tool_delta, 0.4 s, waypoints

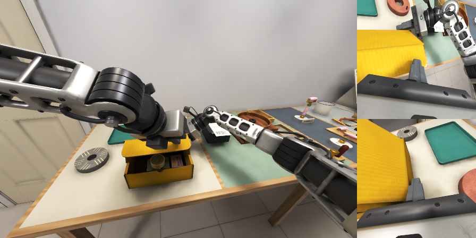R -22 364 435, -80 58 -11, -14 0 99, 0. L -7 221 264, 36 79 50, 93 -27 -25, 0. Base. Camera 430, 0 50 87, 100 0 0

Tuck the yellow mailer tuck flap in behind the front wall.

R500500501500500500505 L482496526500500500500 B500500500
